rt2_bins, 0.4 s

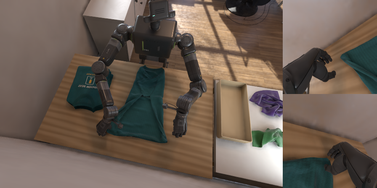R 719 -199 27, -1 1 -100, 85 -53 -2, 31, tips 15 24 124, 21 70 126, 3 70 125, -12 71 121, -28 73 109. L 631 246 139, 0 0 -100, -99 -10 0, 36, tips 15 -21 124, 21 -72 125, 4 -72 125, -12 -73 122, -28 -75 109. Base. Camera 835 87 1070, -39 -9 -92, -21 98 -1

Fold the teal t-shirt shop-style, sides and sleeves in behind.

0 128 128 119 128 129 130 172 128 128 128 128 128 128 128 128 128 128 128 128 128 128 128 126 131 129 128 128 126 160 128 128 128 128 128 128 128 128 128 128 128 128 128 128 128 128 128 128
